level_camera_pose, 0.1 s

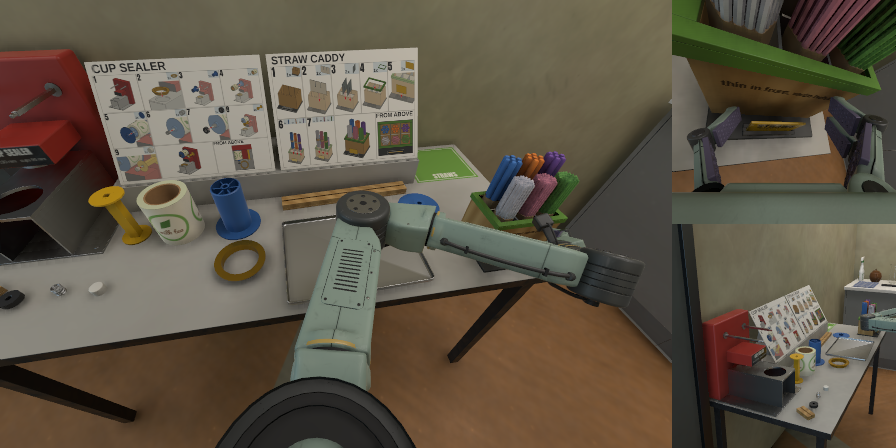R 440 484 402, 22 62 75, 91 -40 7, 105. Base. Camera 550, 0 72 70, 100 0 0
R610621350522562575591460507105 B500500500

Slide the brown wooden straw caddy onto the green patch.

R610621354
